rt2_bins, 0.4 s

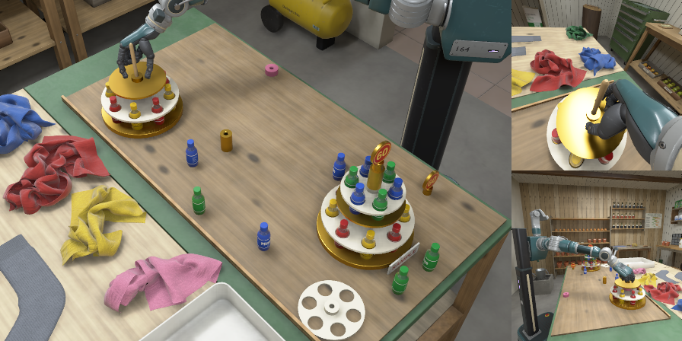R 175 -876 142, 42 3 -91, 6 -100 0, 29, tips 15 17 124, 15 76 126, 6 44 67, -10 41 60, -22 41 54. Base. Camera 1447 -408 1193, -67 -7 -74, -11 99 0

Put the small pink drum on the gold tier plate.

0 125 129 134 128 128 128 177 128 128 128 128 128 128 128 128 132 128 128 129 128 127 132 128 128 128
